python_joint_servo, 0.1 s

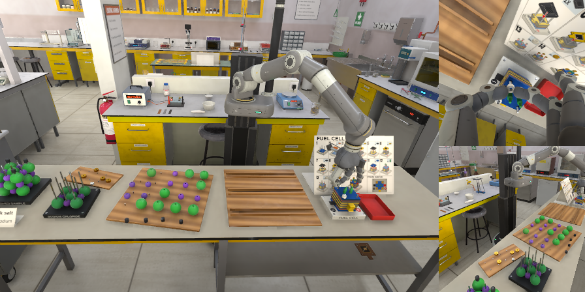R joints -42 58 -5 63 -11 69 -112, 601 452 129, -3 3 -100, -61 79 4, 9, tips 0 -19 158, 30 94 176, 0 13 160, -30 94 177. Torso joints 873. Base. Camera 1498 -2 775, -87 -8 -49, -11 99 3
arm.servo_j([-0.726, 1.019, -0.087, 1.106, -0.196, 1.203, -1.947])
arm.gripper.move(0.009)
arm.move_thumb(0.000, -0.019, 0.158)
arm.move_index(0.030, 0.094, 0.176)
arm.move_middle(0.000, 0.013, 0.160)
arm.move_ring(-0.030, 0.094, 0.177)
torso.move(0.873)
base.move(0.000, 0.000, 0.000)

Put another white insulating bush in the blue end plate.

arm.servo_j([-0.736, 1.022, -0.095, 1.106, -0.204, 1.203, -1.937])
arm.gripper.move(0.000)
arm.move_thumb(0.000, -0.014, 0.156)
arm.move_middle(0.000, 0.006, 0.157)
